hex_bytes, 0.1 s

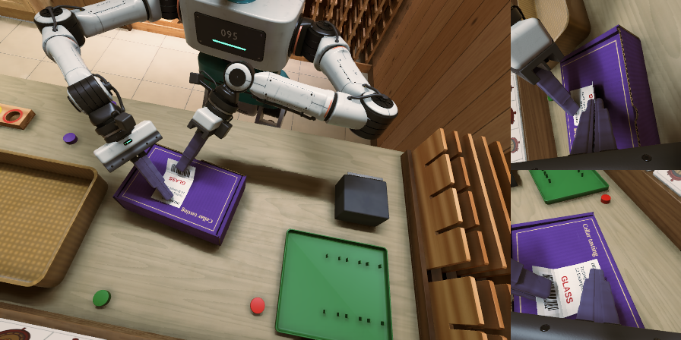R -165 603 252, 48 74 -48, -70 0 -71, 0. L -133 591 325, -52 72 -46, 26 64 72, 0. Base. Camera 1555, 7 88 47, 100 -8 0

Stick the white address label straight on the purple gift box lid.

800800800800800800FF57F67FB7F7800800800E19800800800
